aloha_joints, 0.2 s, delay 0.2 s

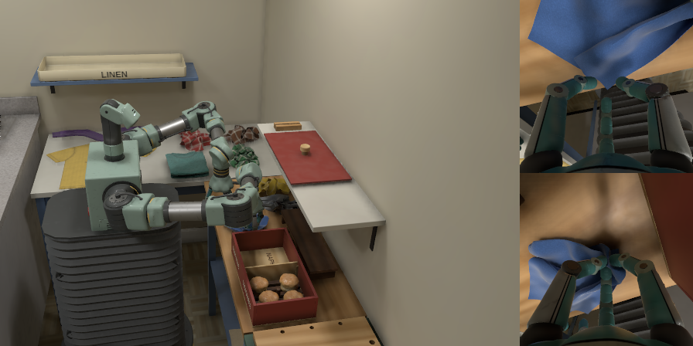R joints 99 24 -99 102 -119 98 17, 505 -81 34, 10 0 -99, -86 -50 -9, 3, tips 0 -6 145, 10 8 146, -9 5 146. L joints 105 23 -100 117 -109 95 -12, 404 54 55, 0 -1 -100, 25 -97 1, 33, tips 0 25 147, 21 -12 146, -21 -12 146. Torso joints 208. Base. Camera 127 -1621 1156, 22 85 -49, 97 -22 4
[1.829, 0.398, -1.753, 2.038, -1.896, 1.662, -0.212, 0.23, 0.000, 0.025, 0.147, 0.021, -0.012, 0.146, -0.021, -0.012, 0.146, 1.727, 0.426, -1.734, 1.778, -2.083, 1.713, 0.302, 0.02, 0.000, -0.006, 0.145, 0.010, 0.008, 0.146, -0.009, 0.005, 0.146, 0.208, 0.000, 0.000, 0.000]

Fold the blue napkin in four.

[1.821, 0.380, -1.757, 2.035, -1.908, 1.659, -0.196, 0.23, 0.000, 0.025, 0.147, 0.022, -0.012, 0.146, -0.021, -0.012, 0.146, 1.727, 0.426, -1.733, 1.778, -2.082, 1.713, 0.301, 0.03, 0.000, 0.008, 0.137, -0.010, -0.006, 0.133, 0.011, -0.007, 0.132, 0.208, 0.000, 0.000, 0.000]
